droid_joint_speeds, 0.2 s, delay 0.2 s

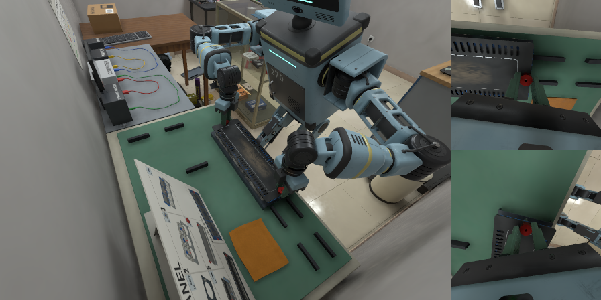R joints 116 11 -93 101 -90 87 152, 421 19 929, 0 0 -100, -89 -47 0, 24. L joints 95 76 -71 114 -94 93 -152, 424 409 927, -1 1 -100, 16 99 1, 23. Torso joints 421. Base. Camera 788 614 1515, -36 -56 -75, -87 48 5

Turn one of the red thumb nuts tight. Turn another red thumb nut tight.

[0.01, 0.00, 0.01, 0.00, 0.01, 0.01, 0.00, 0.65, 0.01, 0.00, 0.01, -0.01, 0.01, 0.01, -0.01, 0.64, 0.000, 0.000, 0.000, 0.00]
